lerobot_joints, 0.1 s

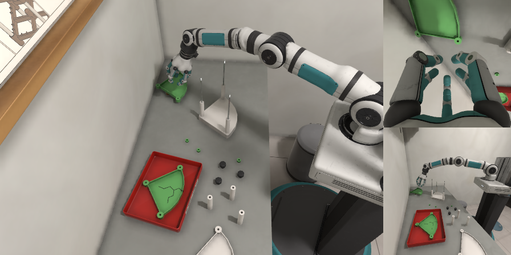R joints 13 75 34 17 54 -135, 874 -119 174, 33 17 -93, -42 91 1, 40, tips 0 -28 147, 27 -9 147, 17 22 147, -17 23 147, -27 -9 147. Torso joints 689. Base. Camera 233 787 1110, 34 -54 -77, -88 -48 -5
{"j1.pos": 12.5, "j2.pos": 75.2, "j3.pos": 34.4, "j4.pos": 17.1, "j5.pos": 54.2, "j6.pos": -135.3, "grip.pos": 25, "thumb_x.pos": 0.0, "thumb_y.pos": -28.0, "thumb_z.pos": 146.8, "index_x.pos": 26.8, "index_y.pos": -8.8, "index_z.pos": 146.5, "middle_x.pos": 16.5, "middle_y.pos": 22.2, "middle_z.pos": 146.9, "ring_x.pos": -16.7, "ring_y.pos": 22.8, "ring_z.pos": 146.7, "little_x.pos": -26.7, "little_y.pos": -8.7, "little_z.pos": 146.7, "t1.pos": 688.7, "forward.pos": 0.0, "left.pos": 0.0, "turn_left.pos": 0.0}

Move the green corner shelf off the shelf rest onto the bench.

{"j1.pos": 12.5, "j2.pos": 75.2, "j3.pos": 34.0, "j4.pos": 17.0, "j5.pos": 54.6, "j6.pos": -135.1, "grip.pos": 25, "thumb_x.pos": 0.0, "thumb_y.pos": -27.9, "thumb_z.pos": 146.8, "index_x.pos": 27.0, "index_y.pos": -8.6, "index_z.pos": 147.1, "middle_x.pos": 16.2, "middle_y.pos": 22.6, "middle_z.pos": 147.2, "ring_x.pos": -16.2, "ring_y.pos": 22.5, "ring_z.pos": 147.3, "little_x.pos": -27.0, "little_y.pos": -8.5, "little_z.pos": 147.1, "t1.pos": 674.7, "forward.pos": 0.0, "left.pos": 0.1, "turn_left.pos": 0.0}
